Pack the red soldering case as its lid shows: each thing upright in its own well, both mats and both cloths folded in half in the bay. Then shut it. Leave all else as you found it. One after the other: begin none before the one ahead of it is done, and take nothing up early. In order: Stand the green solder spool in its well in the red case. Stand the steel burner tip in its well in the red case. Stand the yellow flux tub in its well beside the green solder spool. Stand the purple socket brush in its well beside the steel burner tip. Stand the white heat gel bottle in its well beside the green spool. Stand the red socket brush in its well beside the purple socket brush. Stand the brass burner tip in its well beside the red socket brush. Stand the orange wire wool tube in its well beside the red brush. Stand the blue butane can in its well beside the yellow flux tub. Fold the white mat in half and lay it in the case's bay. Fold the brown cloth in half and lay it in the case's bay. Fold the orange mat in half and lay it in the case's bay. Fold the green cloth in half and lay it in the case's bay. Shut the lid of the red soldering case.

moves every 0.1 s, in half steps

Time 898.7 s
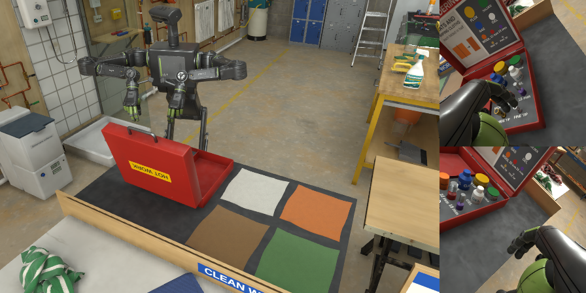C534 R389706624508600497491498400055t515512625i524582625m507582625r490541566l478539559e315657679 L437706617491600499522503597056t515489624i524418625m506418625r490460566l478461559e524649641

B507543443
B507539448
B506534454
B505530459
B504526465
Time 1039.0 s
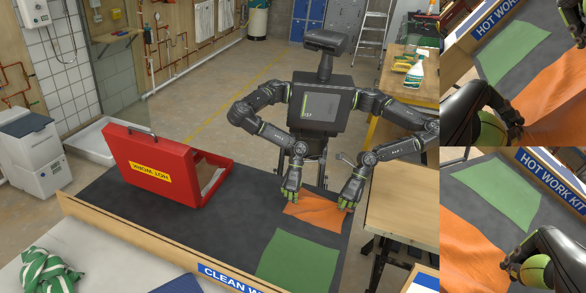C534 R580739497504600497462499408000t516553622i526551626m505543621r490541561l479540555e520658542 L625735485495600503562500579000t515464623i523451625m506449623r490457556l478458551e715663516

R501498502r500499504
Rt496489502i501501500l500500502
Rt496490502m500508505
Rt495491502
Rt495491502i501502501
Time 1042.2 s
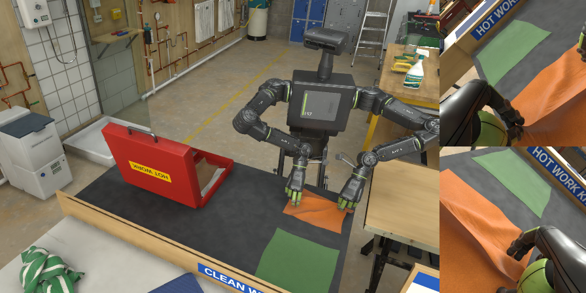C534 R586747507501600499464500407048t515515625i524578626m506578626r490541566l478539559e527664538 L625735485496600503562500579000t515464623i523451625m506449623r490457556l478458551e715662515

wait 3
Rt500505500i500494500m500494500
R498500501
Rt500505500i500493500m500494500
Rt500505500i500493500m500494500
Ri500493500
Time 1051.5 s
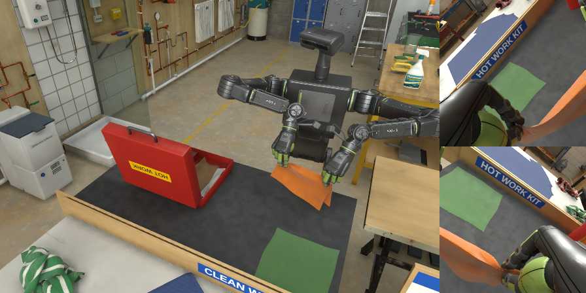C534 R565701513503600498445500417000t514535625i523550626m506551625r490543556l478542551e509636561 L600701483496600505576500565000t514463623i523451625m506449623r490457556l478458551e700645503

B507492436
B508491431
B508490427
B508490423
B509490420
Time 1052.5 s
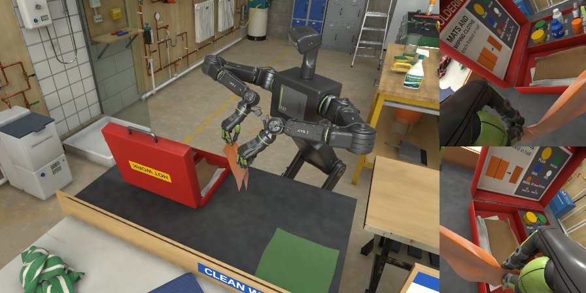C534 R511701556502600496408500461000t514535625i523550626m506551625r490543556l478542551e490636625 L524701512499600506599500512000t514463623i523451625m506449623r490457556l478458551e619645473

B507491432
B507492436
B507493443
B506494450
B505495458
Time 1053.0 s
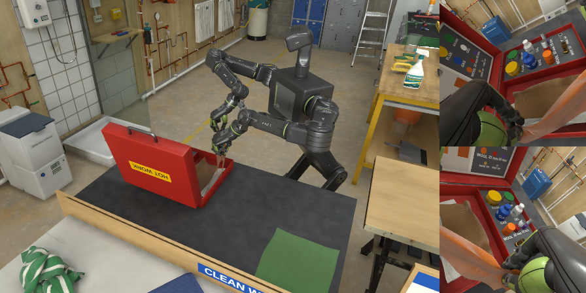C534 R498701579501600496402500482000t514535625i523550626m506551625r490543556l478542551e494636653 L501701533501600506600500490000t514463623i523451625m506449623r490457556l478458551e584645475

B503496467
B502497476
B502498485
hold
hold
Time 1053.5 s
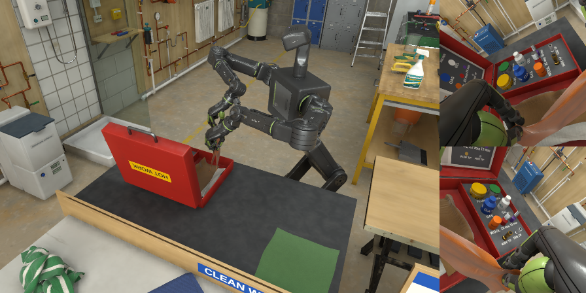C534 R496701586500600496401500488000t514535625i523550626m506551625r490543556l478542551e496636662 L495701541501600506599500484000t514463623i523451625m506449623r490457556l478458551e572645478

hold
hold
hold
hold
hold
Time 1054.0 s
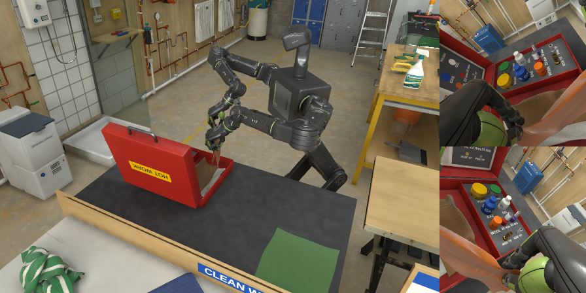C534 R496701586500600496401500488000t514535625i523550626m506551625r490543556l478542551e496636662 L495701540501600507599500484000t514463623i523451625m506449623r490457556l478458551e572645478

hold
hold
hold
hold
hold
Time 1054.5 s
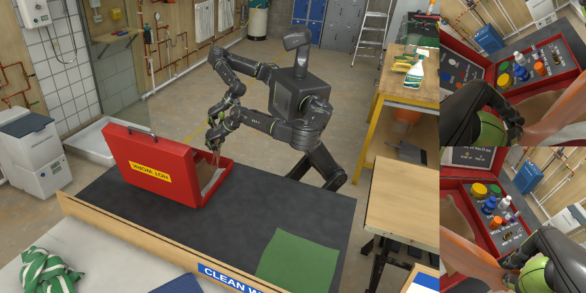C534 R496701586500600496401500488000t514535625i523550626m506551625r490543556l478542551e496636662 L495701540501600507599500484000t514463623i523451625m506449623r490457556l478458551e572645478

hold
hold
R498498499500504500500 L493498498500504500500
R494500493500506500500 L484500494500506500500
R491502490500508500500 L477502490500508500500
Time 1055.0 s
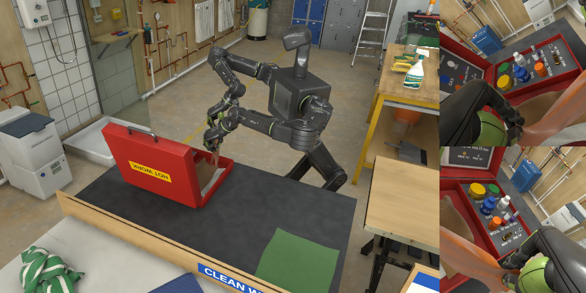C534 R495701585500600496400500491000t514535625i523550626m506551625r490543556l478542551e496636661 L494701539501600506598500482000t514463623i523451625m506449623r490457556l478458551e572645478

R489502489500510500500 L472502489500510500500
R488500487500512500500 L470502488500512500500
R488500485500514500500 L468500488500512500500
R485502483500514500500 L463500487502514499500
R483504482500516500500 L458502484502516499500
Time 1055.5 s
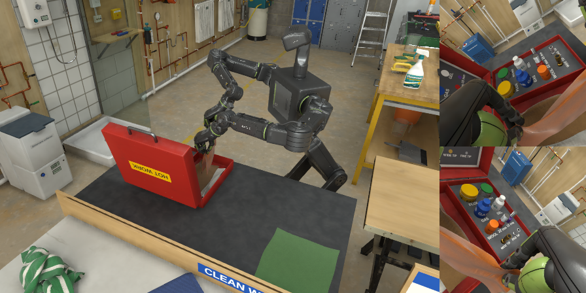C534 R490703580500600496400500504000t514535625i523550626m506551625r490543556l478542551e495637654 L483702535503600507595500469000t514463623i523451625m506449623r490457556l478458551e567648480

R482504480498516501500 L457504485501516502500
R480502479498516501500 L457504485501516502500
R480502479500518500500 L457502485500516500500e470510519
R482502478500516500500 L459502486500514500500
R484502479501514502500 L459502488500514500500
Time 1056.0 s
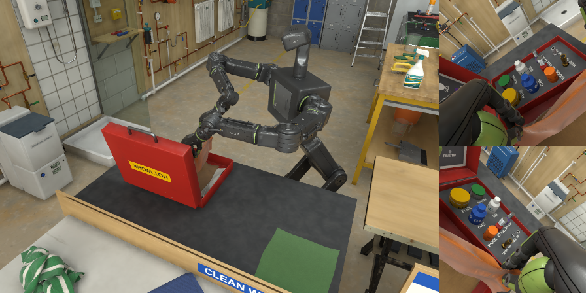C534 R485704574500600496402500518000t513535625i523550625m506551625r490543556l478542551e495639645 L471703531503600507590500457000t514463623i523451625m506449623r490457556l478458551e560651484

R485502483501514502500 L464502489500514500500
R486500485498514501500 L469500492500512500500
R488500485498512501500 L471500493500510500500
R491500488500510500500 L476500494500510500500
R491502490500508500500 L480502495500508500500
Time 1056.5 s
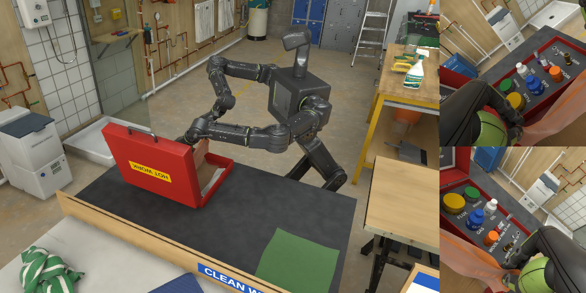C534 R481705569499600496405500531000t513535625i523550625m506551625r490543556l478542551e495641638 L462705528505600507584500446000t514463623i523451625m506449623r490457556l478458551e552655490

R492500492500506500500e504498484 L484500496501506502500
R494498493500504500500 L489498497500506500500
L494498500
R501498502498502501500
hold
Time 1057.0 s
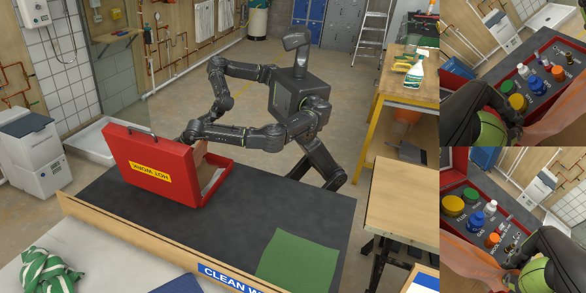C534 R479705567499600495406500533000t513535625i523550625m506551625r490543556l478542551e496640636 L459705527505600507582500443000t514463623i523451625m506449623r490457556l478458551e549657493

hold
hold
hold
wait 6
R506494507500496500500 L512492505500496500500
R511490511500492500500 L522488506498492501500
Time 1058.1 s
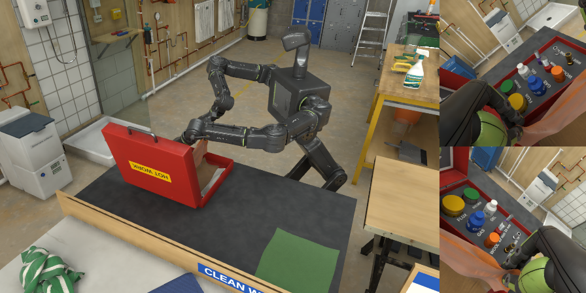C534 R480704568499600495405500532000t513535625i523550625m506551625r490543556l478542551e496640637 L460704527505600507583500445000t514463623i523451625m506449623r490457556l478458551e550657492

R516486514500490500500 L531486508499490502500e523482477
R517486516500488500500 L534486510501488502500e529480476
R515488519500486500500 L534488510500486500500
R512492522500486500500 L534490511500486500500
R509496525500484500500 L537496515500484500500
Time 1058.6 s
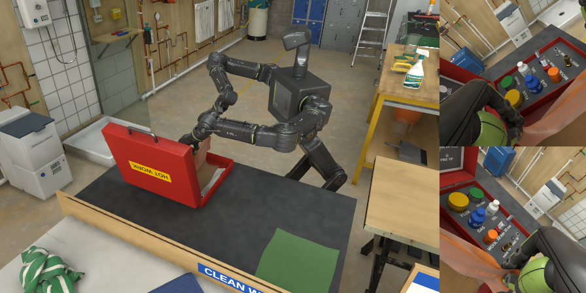C534 R483702572499600495402500521000t513535625i523550625m506551625r490543556l478542551e495638643 L469702529504600507589500454000t514463623i523451625m506449623r490457556l478458551e558652486

R507496525500480500500 L538496517500480500500
R507498525500480500500 L538498517500480500500
R507500525500480500500 L538498517500480500500
R507498525500480500500 L540498518499478498500e522480490
R507498525500480500500 L538496519500480500500e519478493
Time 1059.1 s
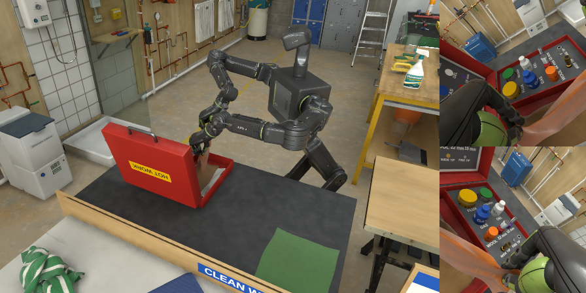C534 R485702579500600496400500500000t514535625i523550626m506551625r490543556l478542551e495638654 L480702534502600508597500474000t514463623i523451625m506449623r490457556l478458551e565647481

R508498523500478500500 L541498520500480500500
R508498521500478500500 L541498520500478500500
R506498521500480500500 L539498521500478500500
R506498521498480501500 L539498522500480500500
R506498521498480501500 L539498522500480500500
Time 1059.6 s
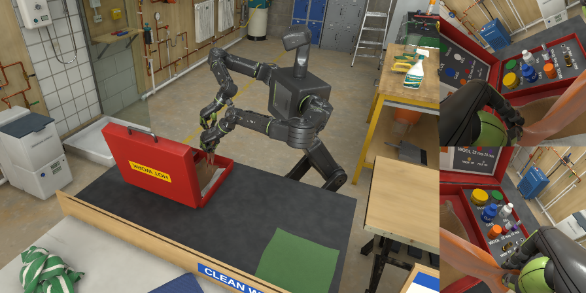C534 R486702584501600495402500482000t514535625i523550626m506551625r490543556l478542551e496639665 L490702538500600509600500492000t514463623i523451625m506449623r490457556l478458551e569644479

R508500521500480500500e508500535 L539498522500480500500
R507500519500480500500e509498533 L539498522500480500500
R507498517500480500500 L539498522500480500500
R506498515500482500500 L535498524499482498500
R506498513500484500500 L532498520499484498500e490488509
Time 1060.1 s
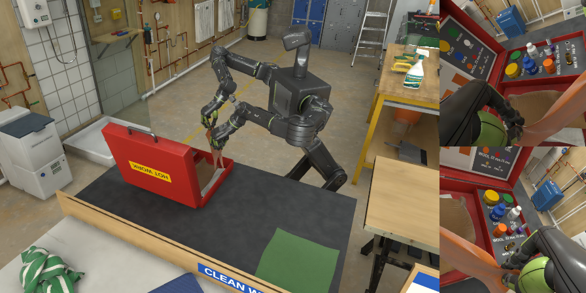C534 R488702589502600496407500463000t514535625i523550626m506551625r490543556l478542551e498639675 L501702545499600508599500512000t514463623i523451625m506449623r490457556l478458551e569643480

R505498511500486500500 L528500519500486500500e490488509
R507498511500488500500 L525500516500488500500
R506498509500490500500 L522498513500490500500
R504498505500492500500 L518498512500492500500
R503498503
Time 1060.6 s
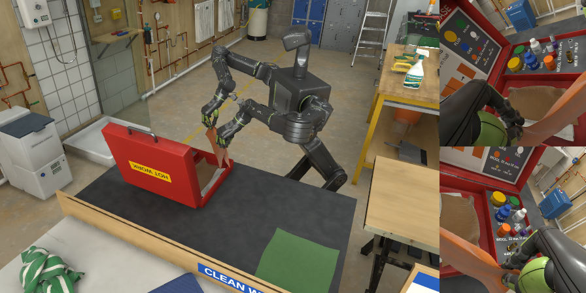C534 R489702591502600496411500454000t514535625i523550626m506551625r490543556l478542551e500640680 L506702548498600508598500522000t514463623i523451625m506449623r490457556l478458551e567641482

R502498501500498500500 L505498503500498500500
hold
hold
hold
hold
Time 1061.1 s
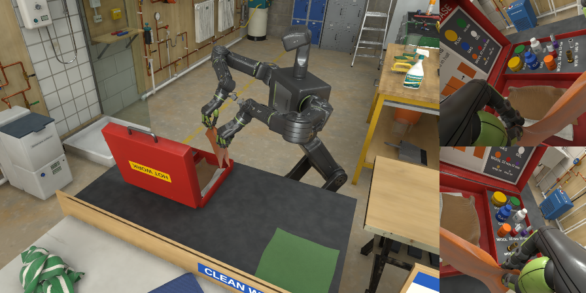C534 R489702591502600496412500453000t514535625i523550626m506551625r490543556l478542551e500640680 L506702548498600508597500522000t514463623i523451625m506449623r490457556l478458551e567641482

hold
hold
hold
B499499506
B497498517
R502498501 B495497530
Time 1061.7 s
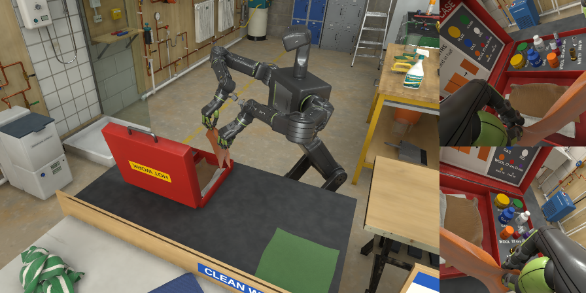C534 R490702588503600496413501450000t514535625i523550626m506551625r490543556l478542551e498640678 L509702546498600508597500526000t514463623i523451625m506449623r490457556l478458551e570641482

B493495540
B491494551
B490493559
B489492567
L500498500 B488491572
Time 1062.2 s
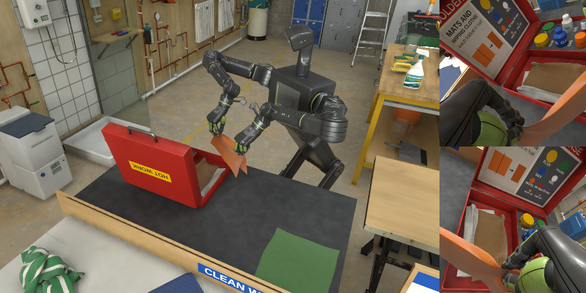C534 R498702572503600497424500435000t514535625i523550626m506551625r490543556l478542551e489640662 L525702535496600508590500544000t514463623i523451625m506449623r490457556l478458551e598641483

B487490575
B487490577
B487490576
B488491572
R501498502498500501500 B489492568
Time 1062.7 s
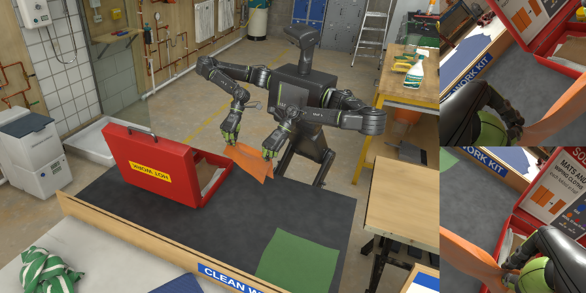C534 R517702551504600498448500414000t514535625i523550626m506551625r490543556l478542551e481640636 L554702523494600506572500569000t514463623i523452625m506449623r490457556l478458551e636641496

B490492561
B491493552
B492495544
B494496533
B497498521
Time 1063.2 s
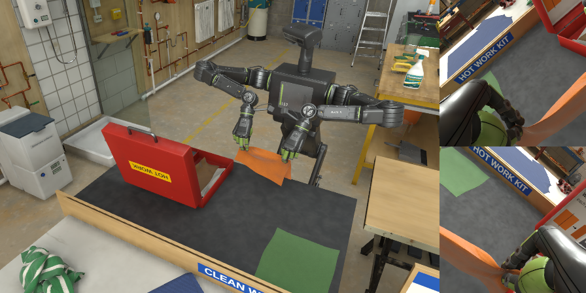C534 R530702543504600498463500407000t514535625i523550626m506551625r490543556l478542551e480641618 L571702522493600505559500580000t514463623i523452625m506449623r490457556l478458551e659641510

B499499509
hold
hold
hold
hold
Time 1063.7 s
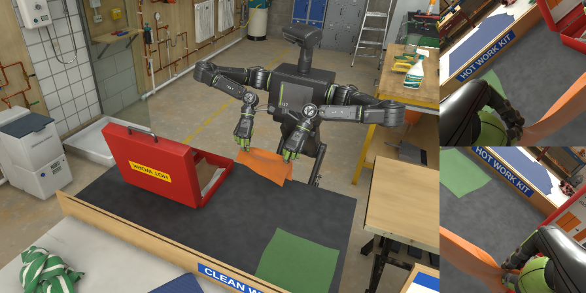C534 R530702542504600498464500407000t514535625i523550626m506551625r490543556l478542551e480641617 L572702521493600505559500581000t514463623i523452625m506449623r490457556l478458551e661641511

hold
hold
hold
hold
hold
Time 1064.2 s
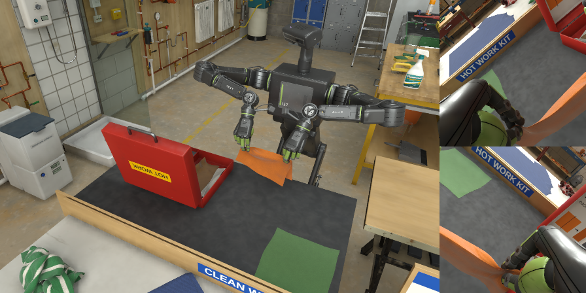C534 R530702542504600498464500407000t514535625i523550626m506551625r490543556l478542551e480641617 L572702521493600505559500581000t514463623i523452625m506449623r490457556l478458551e661641511

hold
hold
R503508503 L501508504
R503516503 L503518503
R504524505 L503524503
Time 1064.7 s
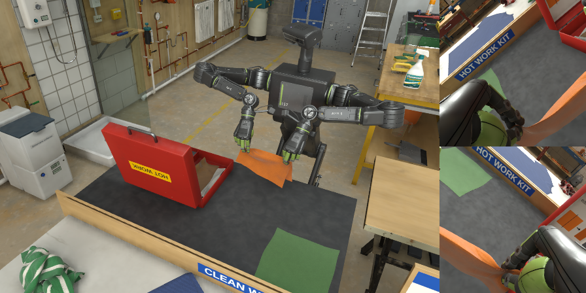C534 R531705542504600498464500407000t514535625i523550626m506551625r490543556l478542551e480642616 L572705522493600505559500581000t514463623i523452625m506449623r490457556l478458551e660642511

R502528506 L503526503500502500500
R501530504500502500500 L501530504
R501532502 L502534501
R499532498 L499534496
R498532494 L498532492
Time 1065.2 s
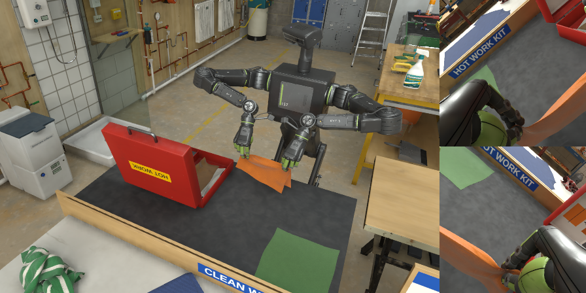C534 R531714542504600498463500407000t514535625i523550626m506551625r490543556l478542551e479647614 L572714521493600505559500580000t514463623i523452625m506449623r490457556l478458551e660647509

R495528489 L495528489
R491524484e503508489 L491524484e491508498
R488520480 L490520478
R487516476 L489516476
R487512475 L489512474
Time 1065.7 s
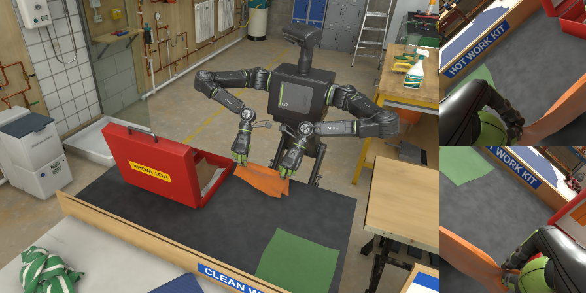C534 R528720536504600498463500407000t514535625i523550626m506551625r490543556l478542551e480650612 L569720515493600505559500580000t514463623i523452625m506449623r490457556l478458551e658651509

R486510473 L486510473
R487512475 L487512475
R487514475 L487514475
R487516476 L489516476
R488520478 L490520478
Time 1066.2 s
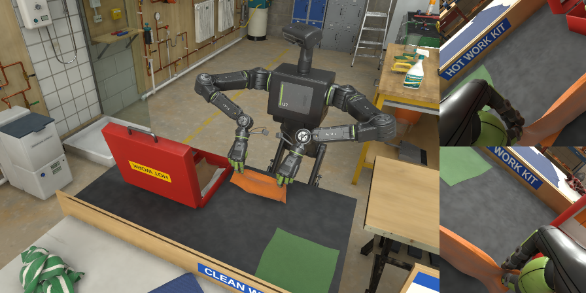C534 R524725529505600498463500407000t514535625i523550626m506551625r490543556l478542551e481653608 L565725508493600506559500581000t513463623i523452625m506449623r490457556l478458551e656654508

R488522478 L490522478
R490522480 L490522480
R491522482e509508481 L490522480e487506499
R490522480 L490522480
R488522480 L490522480
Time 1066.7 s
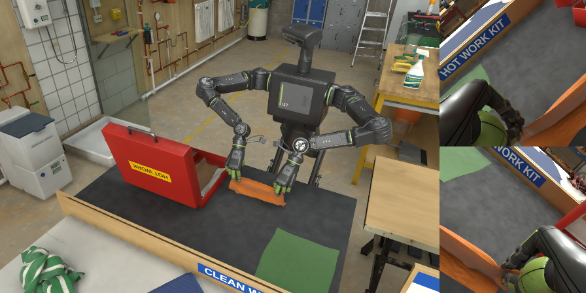C534 R521732523505600498463500407000t514535625i523550626m506551625r490543556l478542551e483656605 L562732502493600506559500580000t513463623i523452625m506449623r490457556l478458551e652656508

R491524482 L491524482
R491526484 L493524483
R492526486 L493524483
R492526486 L492526486
R492524486 L494524487
